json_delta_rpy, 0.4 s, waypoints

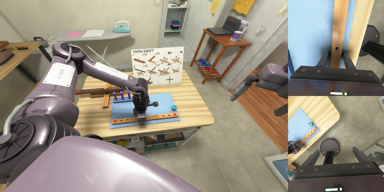R 453 -190 375, 0 0 -100, 0 -100 0, 110. L 388 199 24, 0 0 -100, -82 -58 0, 48. Base. Head 28 51. Camera 123 36 643, 56 30 -78, 47 -88 0

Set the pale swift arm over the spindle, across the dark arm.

{"right": {"position": {"x": 0.2, "y": 0.0, "z": 0.0}}, "left": {"position": {"x": 0.0, "y": -0.1, "z": 0.3}, "rotation": {"roll": 0.0, "pitch": 0.1, "yaw": 0.0}, "grip": 0.08}, "base": {"forward": 0.0, "left": -0.1, "turn_left": 0.0}}
